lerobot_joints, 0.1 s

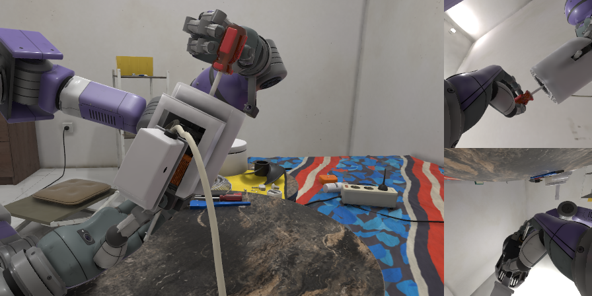R joints 83 1 -27 68 -52 52 -48, 702 108 240, 55 46 70, -41 88 -26, 75, tips 22 4 124, 21 95 125, 4 94 125, -13 93 122. L joints 110 37 -22 66 134 -71 -135, 734 175 405, 75 -66 -3, 61 72 -33, 19, tips 15 -29 124, 23 -64 125, 6 -64 124, -10 -43 55. Torso joints 51. Camera 960 -124 375, -60 77 -23, 79 62 2
{"right_j1.pos": 83.2, "right_j2.pos": 1.3, "right_j3.pos": -26.5, "right_j4.pos": 68.2, "right_j5.pos": -51.8, "right_j6.pos": 52.4, "right_j7.pos": -48.1, "right_grip.pos": 79, "right_thumb_x.pos": 22.5, "right_thumb_y.pos": 4.4, "right_thumb_z.pos": 124.3, "right_index_x.pos": 20.7, "right_index_y.pos": 95.2, "right_index_z.pos": 125.4, "right_middle_x.pos": 4.3, "right_middle_y.pos": 94.5, "right_middle_z.pos": 125.2, "right_ring_x.pos": -13.0, "right_ring_y.pos": 93.4, "right_ring_z.pos": 121.8, "left_j1.pos": 110.1, "left_j2.pos": 36.9, "left_j3.pos": -22.3, "left_j4.pos": 66.1, "left_j5.pos": 134.2, "left_j6.pos": -71.3, "left_j7.pos": -134.8, "left_grip.pos": 20, "left_thumb_x.pos": 15.3, "left_thumb_y.pos": -29.5, "left_thumb_z.pos": 124.2, "left_index_x.pos": 23.2, "left_index_y.pos": -63.7, "left_index_z.pos": 124.9, "left_middle_x.pos": 6.0, "left_middle_y.pos": -63.5, "left_middle_z.pos": 124.3, "left_ring_x.pos": -10.1, "left_ring_y.pos": -43.1, "left_ring_z.pos": 55.3, "t1.pos": 51.0}

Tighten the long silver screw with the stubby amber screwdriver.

{"right_j1.pos": 83.3, "right_j2.pos": 1.2, "right_j3.pos": -26.5, "right_j4.pos": 68.2, "right_j5.pos": -51.7, "right_j6.pos": 52.4, "right_j7.pos": -48.2, "right_grip.pos": 63, "right_thumb_x.pos": 19.3, "right_thumb_y.pos": 63.4, "right_thumb_z.pos": 105.3, "right_index_x.pos": 20.4, "right_index_y.pos": 57.8, "right_index_z.pos": 122.6, "right_middle_x.pos": 4.4, "right_middle_y.pos": 75.1, "right_middle_z.pos": 122.3, "right_ring_x.pos": -11.9, "right_ring_y.pos": 85.2, "right_ring_z.pos": 122.3, "left_j1.pos": 109.6, "left_j2.pos": 46.3, "left_j3.pos": -30.2, "left_j4.pos": 84.4, "left_j5.pos": 123.1, "left_j6.pos": -50.8, "left_j7.pos": -115.4, "left_grip.pos": 4, "left_thumb_x.pos": 18.0, "left_thumb_y.pos": -45.4, "left_thumb_z.pos": 119.8, "left_index_x.pos": 22.4, "left_index_y.pos": -54.5, "left_index_z.pos": 122.3, "left_middle_x.pos": 5.6, "left_middle_y.pos": -57.7, "left_middle_z.pos": 122.0, "left_ring_x.pos": -10.1, "left_ring_y.pos": -43.1, "left_ring_z.pos": 55.2, "t1.pos": 51.9}
